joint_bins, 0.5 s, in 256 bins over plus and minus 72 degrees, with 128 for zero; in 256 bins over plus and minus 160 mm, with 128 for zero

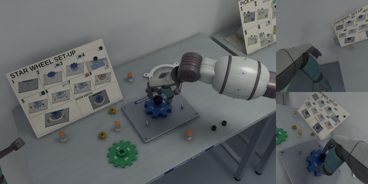R joints 140 80 -99 105 82 -60 19, 739 -493 88, 0 -1 -100, 99 14 0, 34, tips 21 22 153, 21 98 155, 9 54 93. L joints 142 43 -76 102 75 -94 57, 778 144 314, 0 1 -100, -100 -1 0, 119, tips 22 14 152, 30 -130 154, 6 -130 154. Torso joints 290. Camera 267 107 946, 49 -49 -72, -75 -66 -6

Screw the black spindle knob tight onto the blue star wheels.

125 126 129 122 135 131 115 69 128 128 128 128 126 128 128 128 128 128 128 128 128 128 128 128 255 128 128 128 128 128 128 128 128 128 128
